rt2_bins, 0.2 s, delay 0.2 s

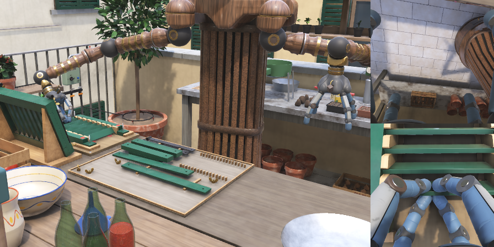R 349 -796 50, 16 63 -76, 55 -70 -46, 12, tips 0 -16 178, 15 -2 177, -2 16 178, -16 2 177. L 395 548 245, 0 0 -100, 63 -77 0, 195, tips 0 110 179, 110 0 179, 0 -110 179, -110 0 179. Base. Camera 2086 582 728, -89 -35 -31, -37 93 1

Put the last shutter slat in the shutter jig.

0 127 127 129 128 128 128 230 128 125 128 131 128 128 128 131 128 126 128 128 128 128 128 128 128 128 0 128 128 128 128 128 128 128 128 128 128 128 128 128 128 128
